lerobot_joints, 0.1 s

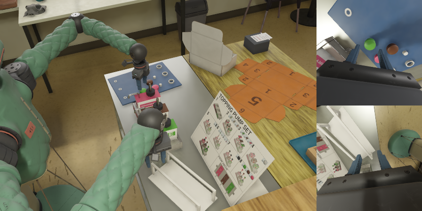R joints 119 61 -108 121 -75 90 -42, 640 -299 201, 0 0 -100, -99 -17 0, 46. L joints 93 65 -93 120 91 -89 -158, 653 331 65, 0 -1 -100, 55 83 -1, 53. Torso joints 524. Camera 597 -959 1082, 8 73 -68, 99 -16 -6
{"right_j1.pos": 119.2, "right_j2.pos": 61.2, "right_j3.pos": -108.1, "right_j4.pos": 120.7, "right_j5.pos": -74.7, "right_j6.pos": 89.6, "right_j7.pos": -42.4, "right_grip.pos": 42, "left_j1.pos": 92.9, "left_j2.pos": 65.4, "left_j3.pos": -92.9, "left_j4.pos": 120.4, "left_j5.pos": 90.9, "left_j6.pos": -88.8, "left_j7.pos": -158.5, "left_grip.pos": 48, "t1.pos": 523.8}

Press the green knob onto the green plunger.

{"right_j1.pos": 119.3, "right_j2.pos": 61.2, "right_j3.pos": -108.1, "right_j4.pos": 120.7, "right_j5.pos": -74.7, "right_j6.pos": 89.6, "right_j7.pos": -42.4, "right_grip.pos": 42, "left_j1.pos": 91.8, "left_j2.pos": 65.7, "left_j3.pos": -93.1, "left_j4.pos": 120.5, "left_j5.pos": 89.7, "left_j6.pos": -87.9, "left_j7.pos": -158.2, "left_grip.pos": 48, "t1.pos": 524.2}
